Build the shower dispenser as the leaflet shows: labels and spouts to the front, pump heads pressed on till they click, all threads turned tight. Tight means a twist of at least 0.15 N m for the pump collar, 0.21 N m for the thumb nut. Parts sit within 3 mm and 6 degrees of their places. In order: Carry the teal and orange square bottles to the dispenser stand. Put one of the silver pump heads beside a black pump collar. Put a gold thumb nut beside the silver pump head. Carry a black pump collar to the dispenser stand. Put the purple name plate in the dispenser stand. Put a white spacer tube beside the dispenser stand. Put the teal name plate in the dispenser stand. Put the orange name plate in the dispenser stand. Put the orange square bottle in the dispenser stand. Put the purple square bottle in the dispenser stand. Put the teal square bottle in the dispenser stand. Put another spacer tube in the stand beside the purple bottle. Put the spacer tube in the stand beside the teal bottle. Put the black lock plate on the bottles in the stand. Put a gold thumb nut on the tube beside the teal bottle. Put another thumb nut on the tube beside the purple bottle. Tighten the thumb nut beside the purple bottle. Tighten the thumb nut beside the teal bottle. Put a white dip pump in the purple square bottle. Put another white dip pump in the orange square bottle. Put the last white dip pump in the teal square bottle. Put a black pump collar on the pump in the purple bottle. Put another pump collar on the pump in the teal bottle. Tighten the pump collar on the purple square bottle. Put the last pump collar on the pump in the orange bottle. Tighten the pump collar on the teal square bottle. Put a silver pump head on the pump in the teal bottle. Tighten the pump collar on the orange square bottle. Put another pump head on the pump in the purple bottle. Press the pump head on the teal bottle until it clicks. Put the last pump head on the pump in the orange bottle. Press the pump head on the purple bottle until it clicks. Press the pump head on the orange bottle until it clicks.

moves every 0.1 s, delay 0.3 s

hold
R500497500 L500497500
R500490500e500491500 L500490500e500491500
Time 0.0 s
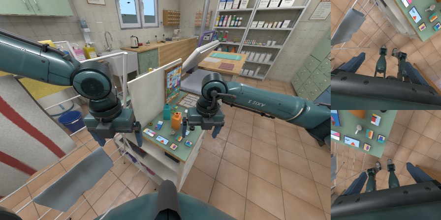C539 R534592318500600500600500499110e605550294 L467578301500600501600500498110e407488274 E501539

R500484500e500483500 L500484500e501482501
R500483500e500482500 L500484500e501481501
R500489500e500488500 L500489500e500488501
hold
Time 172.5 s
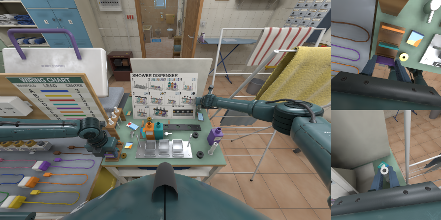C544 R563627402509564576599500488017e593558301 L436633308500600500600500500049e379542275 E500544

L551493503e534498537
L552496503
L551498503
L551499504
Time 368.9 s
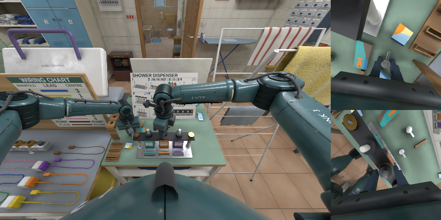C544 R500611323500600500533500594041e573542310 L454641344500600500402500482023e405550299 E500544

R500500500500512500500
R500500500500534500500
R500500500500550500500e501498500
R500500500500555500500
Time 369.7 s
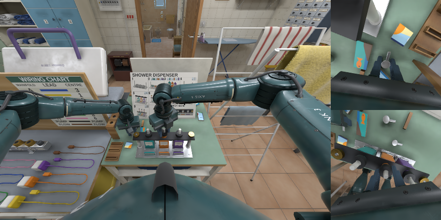C544 R500611323501600500589500546033e573541310 L454640344500600500402500482023e405550299 E500544

R501500501501556500500
R501500501500555500500
R501500501500556500500
R501500501501556500500e501497500
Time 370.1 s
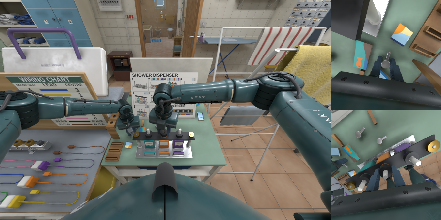C544 R500611323501600500594499465033e573542310 L454640344500600500402500482023e405550299 E500544

R501500501501556500500
R501500501500555500500
R501500501500555500500
R501500501501556499500
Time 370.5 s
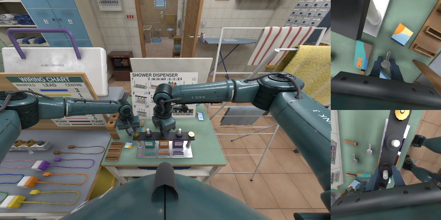C544 R500611323500600500537500407033e573543310 L454640344500600500402500482023e405550299 E500544

R501500500500556499500
R501500500500555499500
R501500500500555499500
R501500500501555499500
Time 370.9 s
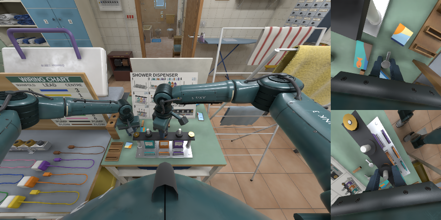C544 R500611323500600500456499410033e573543310 L454640344500600500402500482023e405550299 E500544

R501500500500556500500
R501500500500555500500
R500500500500555499500e500499500
R500500500500555499500
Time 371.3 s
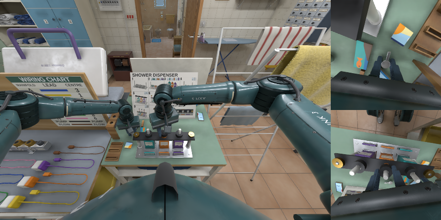C544 R500611323500600500404500472033e574544310 L454640344500600500402500482023e405550299 E500544

R500500500500556499500
R501500500500556500500
R501500500500556500500
R500500500499555500500e500501500
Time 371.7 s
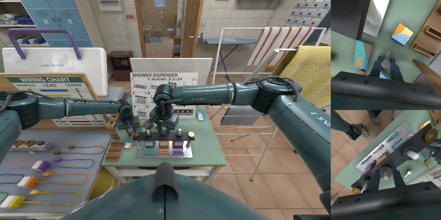C544 R500611323500600500415500552033e574545310 L454640344500600500402500482023e405550299 E500544

R500500500499543500500
R500500500500521499500
hold
hold
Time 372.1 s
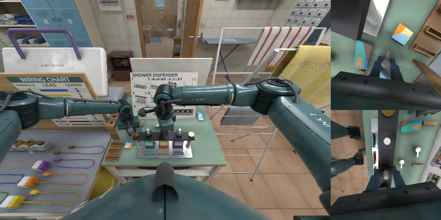C544 R500611323500600500479500598033e574546309 L454640344500600500402500482023e405550299 E500544

R500500501500500500500
R500500501500500500510
hold
R500500500
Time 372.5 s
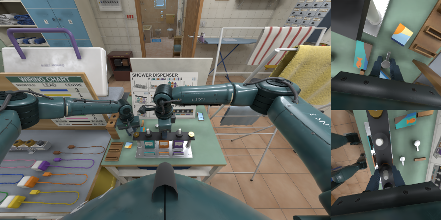C544 R500611323500600500490500599033e574546310 L454640344500600500402500482023e405550299 E500544

hold
R500500500500487500500
R500500500500465500500
R500500500500450500500
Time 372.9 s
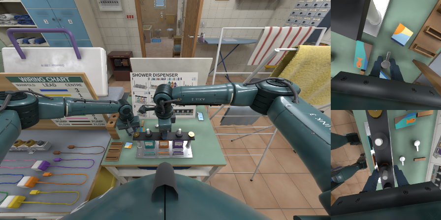C544 R500611323500600500490500599043e574546310 L454640344500600500402500482023e405550299 E500544

R500500500500446500500
R500500500500445500500
R500500500500444500500
R500500499500444500500
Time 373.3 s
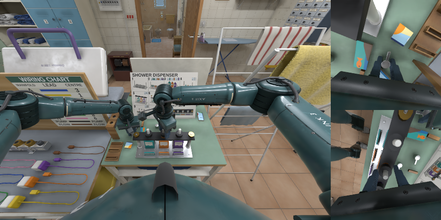C544 R500611323500600500439500579043e574546310 L454640344500600500402500482023e405550299 E500544

R500500499500445500500e501496500
R500500500500445501500
R500500500500444501500
R500500500501444500500
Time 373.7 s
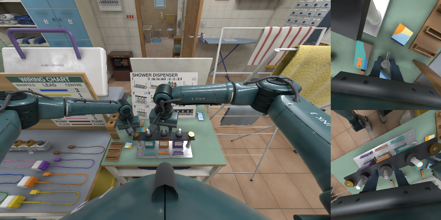C544 R500611323500600500400500508043e573545310 L454640344500600500402500482023e405550299 E500544

R500500500501445500500
R499500500500445500500
R500500500500444500500
R500500500500444500500
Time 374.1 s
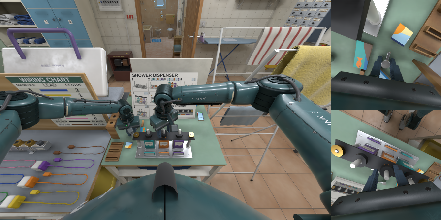C544 R500611323500600500427500432043e574544310 L454640344500600500402500482023e405550299 E500544

R500500500500444500500e500496500
R500500500500445500500
R500500500500445500500
R500500500500444500500
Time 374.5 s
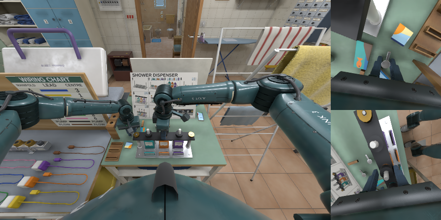C544 R500612323500600500502500400043e573544310 L454640344500600500402500482023e405550299 E500544

R500500501500444500500
R500500500500445500500
R500500500500445500500
R500500500500444500500
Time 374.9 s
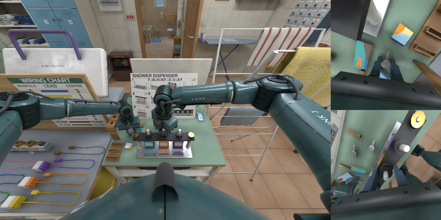C544 R500612323500600500575500434043e573543310 L454641344500600500402500482023e405550299 E500544

R500500500500444500500
R500500500500445500500
R500500500500445500500
R500500500500445501500
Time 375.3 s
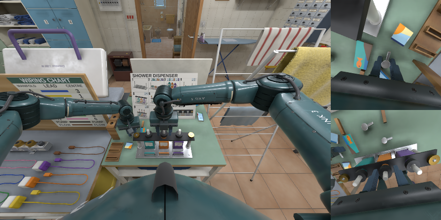C544 R500612323500600500599500512043e573543310 L454641344500600500402500482023e405550299 E500544

R500500500500444501500
R500500500500457500500
R500500500501479500500
hold
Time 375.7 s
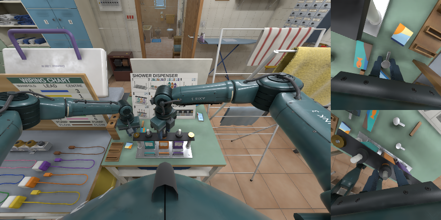C544 R500612323500600500558500581043e573543310 L454641344500600500402500482023e405550299 E500544

hold
R500500500500501499481
hold
hold
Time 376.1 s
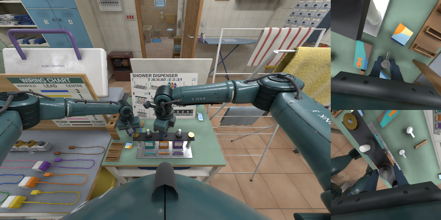C544 R500612323500600500532500595043e573543310 L454641344500600500402500482023e405550299 E500544

hold
R500500500500512500500
R500500500500534500500
R500500500500550500500e501499500
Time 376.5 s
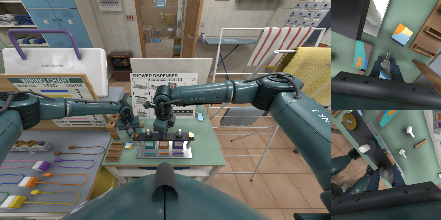C544 R500612323500600500533499595033e573543310 L454641344500600500402500482023e405550299 E500544

R500500501500555501500
R500500501500556501500
R500500501500556501500
R500500501500556501500
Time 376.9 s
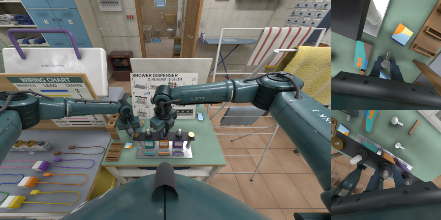C544 R500612323501600500577499564033e573542310 L454640344500600500402500482023e405550299 E500544

R500500501500555501500e501498500
R500500501500556501500
R500500501501556501500
R501500501501556501500
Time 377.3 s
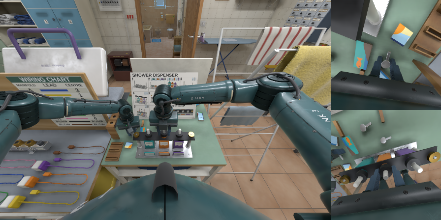C544 R500612323501600500599499486033e573543310 L454640344500600500402500482023e405550299 E500544

R501500502501555501500
R500500502501556500500
R501500502501556500500
R501500502501555500500
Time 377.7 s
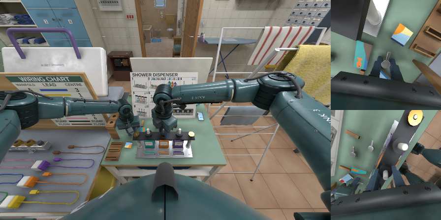C544 R500611323500600499556499417033e573542310 L454640344500600500402500482023e405549299 E500544

R501500501501555500500
R501500501501556500500
R501500501501556499500
R501500501501556499500
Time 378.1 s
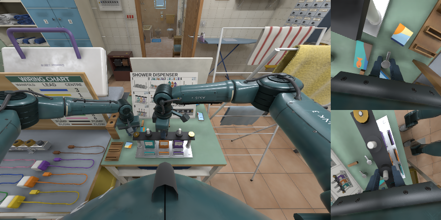C544 R500611323500600499477499403033e573543310 L454640344500600500402500482023e405549299 E500544

R501500501501555499500e500499500
R501500501500555499500
R501500501500556499500
R501500500500555499500
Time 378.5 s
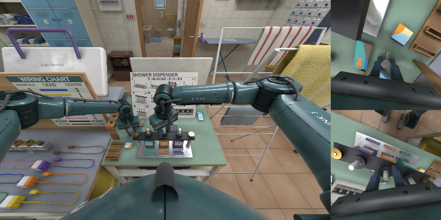C544 R500611323500600500417499444033e574544310 L454640344500600500402500482023e405549299 E500544

R501500500500555499500
R501500500500556499500
R500500500500556499500e499500500
R500500500500555499500
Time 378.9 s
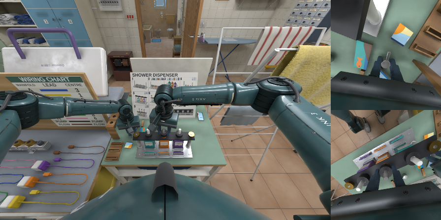C544 R500612323499600500405499533033e574545310 L454640344500600500402500482023e405550299 E500544

R500500500499555499500
R500500500499543500500
R500500500500521500500
hold
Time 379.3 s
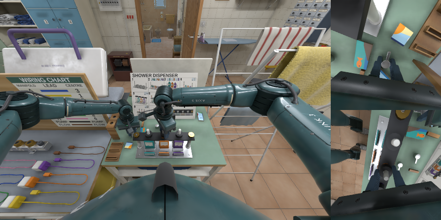C544 R500613323500600500461499592033e574547309 L454641344500600500402500482023e405550299 E500544

hold
R500500500500500500510
R500500500500500500509
hold
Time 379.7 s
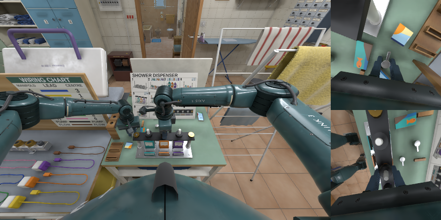C544 R500612323500600500489500599033e574548309 L454641344500600500402500482023e405550299 E500544

hold
R500500500500496500500
R500500500500478500500
R500500500500458500500
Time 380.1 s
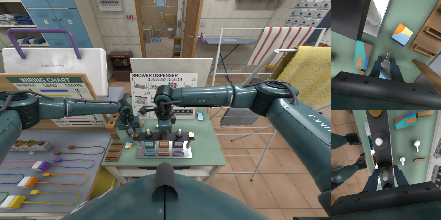C544 R500612323500600500489500599042e574548309 L454641344500600500402500482023e405550299 E500544

R500500500500449500500
R500500499500447500500
R500500500500446500500e499494501
R500500500501447500500
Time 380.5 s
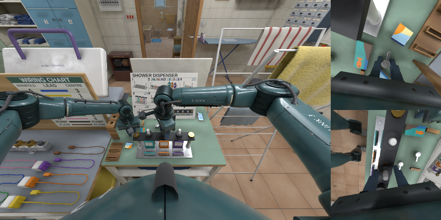C544 R500613323500600500449500586042e574547309 L454641344500600500402500482023e405550299 E500544

R500500500501447500500
R500499500500447500500
R500500500500447500500
R500500500500447500500
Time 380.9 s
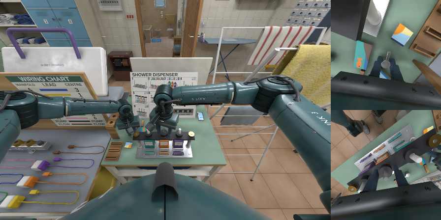C544 R500612323500600500406500533042e574544310 L454640344500600500402500482023e405549299 E500544

R500500500500447500500
R500500500500446500500
R500500500500447500500
R500500500500447500500
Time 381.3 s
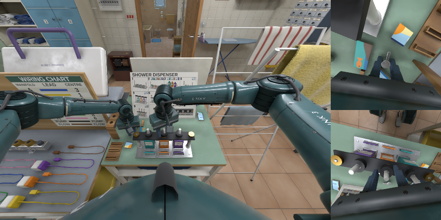C544 R500612323500600500415500447042e574544310 L454640344500600500402500482023e405549299 E500544

R500500500501447500500e500496500
R500500500500447500500
R500500500500447500500
R500501500500447500500
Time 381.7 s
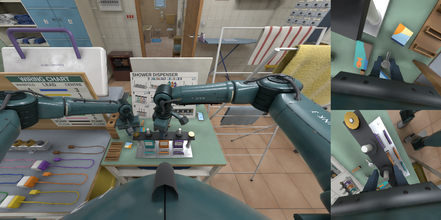C544 R500612323500600500479500402042e573544310 L454640344500600500402500482023e405550299 E500544

R500500500500447500500
R499500500500447500500
R499500500500447500500
R500500500500447500500
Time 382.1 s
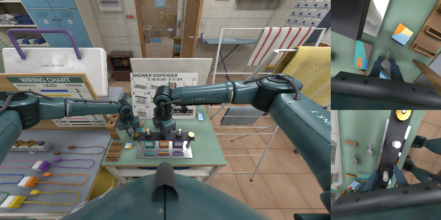C544 R500613323500600500556500417042e573543310 L454641344500600500402500482023e405550299 E500544

R500500500500447500500
R500500500500447500500
R500500500500447500500
R500500500500451500500
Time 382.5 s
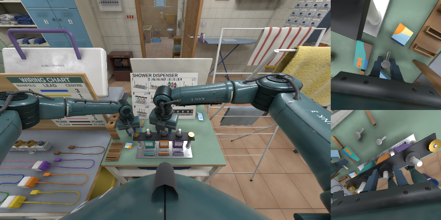C544 R500613323500600500598500482042e573543310 L454641344500600500402500482023e405550299 E500544

R501500500500469500500
R501500500500489500500
R500500500
R499500500500500500482
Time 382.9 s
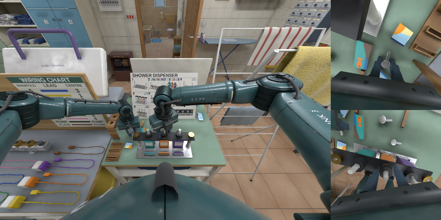C544 R500613323500600500585500553042e573543310 L454641344500600500402500482023e405550299 E500544

hold
R500500500
hold
R501500500500504500500
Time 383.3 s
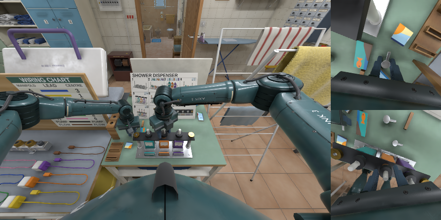C544 R500613323500600500583500556037e573543310 L454641344500600500402500482023e405550299 E500544

R500500500500524500500
R500500500500544500500e499498500 Le499500500
R500500500500553500500
R500500500499555500500
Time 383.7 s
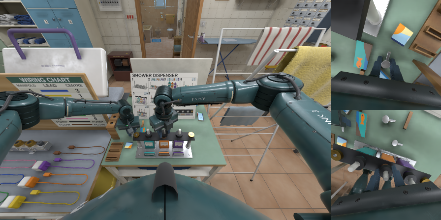C544 R500613323500600500586500550033e573543310 L454641344500600500402500482023e405550299 E500544

R500500500499555500500
R501500500500555500500
R501500500500556500500
R500500501500555500500
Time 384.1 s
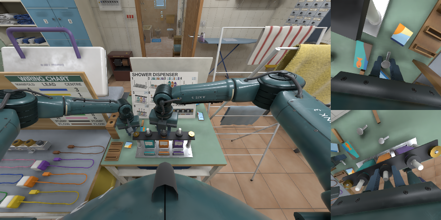C544 R500611323500600500597500474033e573542310 L454639344500600500402500482023e405549299 E500544

R500500501500555500500
R500500501500556500500
R500500501500555500500
R500500501500555500500e500498500
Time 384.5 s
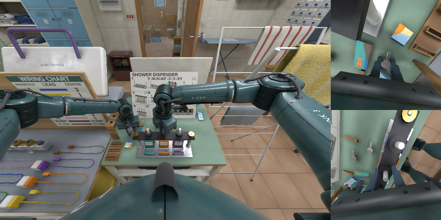C544 R500611323500600500546500411033e573542310 L454639344500600500402500482023e405549299 E500544

R500500501501555500500
R500500501501555500500
R500500501501556500500
R500500501500555500500
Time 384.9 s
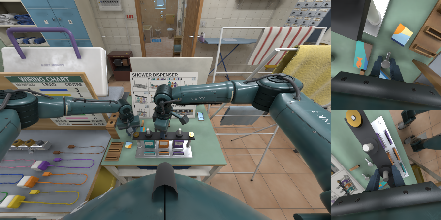C544 R500612323500600499465499406033e573544310 L454640344500600500402500482023e405549299 E500544

R500500501500555500500
R500500501501555500500
R500500501501555500500
R500500501500556500500
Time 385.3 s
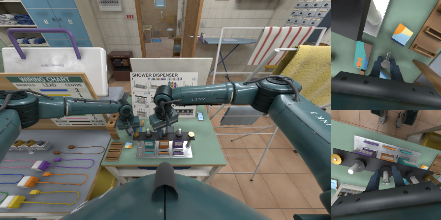C544 R500612323500600499407500462033e573544310 L454640344500600500402500482023e405549299 E500544

R500500501500556500500
R500500501501555500500e501498500
R501500500500555500500
R501500500500552500500
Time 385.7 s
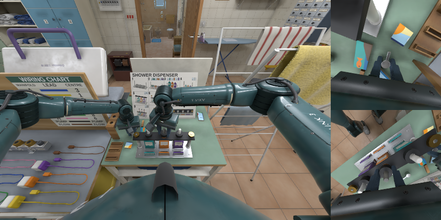C544 R500612323500600500410500543033e574546310 L454640344500600500402500482023e405549299 E500544

R501500501501532500500
R501500501500511500500
hold
hold
